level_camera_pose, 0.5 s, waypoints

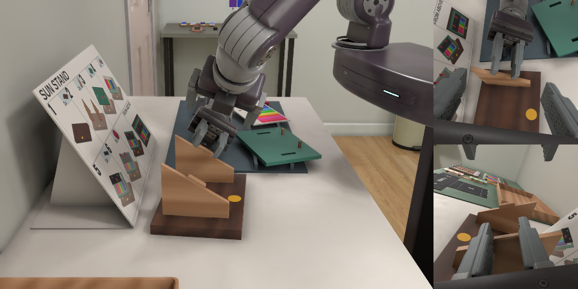R -12 350 848, -8 -2 -100, -86 -50 8, 33. L 8 257 783, -15 68 72, 95 31 -9, 94. Base. Camera 443, 0 38 92, 100 -1 0
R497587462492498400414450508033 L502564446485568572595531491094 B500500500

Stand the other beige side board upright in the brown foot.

R497588462492499400414450508052
